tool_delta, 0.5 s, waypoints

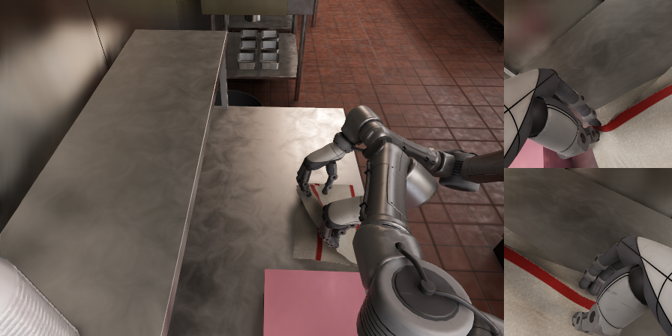R 187 758 664, 0 96 -26, -100 -1 -1, 32, tips 15 26 134, 25 74 135, 6 75 135, -11 75 131. L 197 698 471, -1 100 0, 100 1 -5, 0, tips 18 -46 133, 26 -58 135, 3 -54 134, -11 -51 131. Camera 787, 0 71 71, 100 0 0

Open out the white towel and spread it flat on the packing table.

R500500500500500500491t501506500i499495500m500495500r500496500 L500500500499500499500t505462476i494526487m502510494r500498500
